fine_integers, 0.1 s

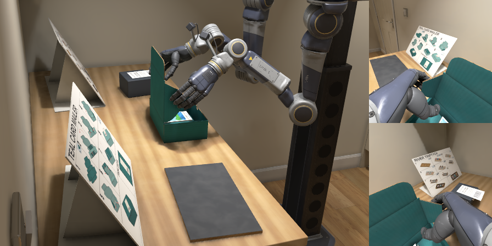R 506 -109 1001, 61 39 -69, 55 -84 1, 52, tips 15 14 124, 21 81 125, 4 81 125, -12 82 121, -27 83 110. L 506 98 1002, 60 -39 -69, -55 -84 0, 53, tips 15 -13 124, 21 -81 126, 4 -81 125, -13 -81 122, -28 -83 109. Base. Camera 940 1387 1544, -30 -85 -43, -95 32 3
50642,-10876,100138,-25918,-7748,-11071,5234,1527,1350,12393,2136,8079,12536,409,8089,12490,-1232,8185,12108,-2744,8319,10962,50641,9827,100174,25888,-7749,11053,5295,1488,-1322,12433,2098,-8090,12553,417,-8144,12479,-1265,-8086,12152,-2768,-8288,10919,0,0,0

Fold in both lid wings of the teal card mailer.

50464,-12670,100210,-26032,-9379,-9284,5229,1549,1335,12416,2140,8070,12538,409,8035,12586,-1235,8139,12107,-2731,8316,10963,50459,11546,100317,26054,-9366,9345,5147,1485,-1335,12434,2095,-7925,12543,414,-8092,12474,-1252,-8014,12141,-2761,-8309,10915,-10,20,-3
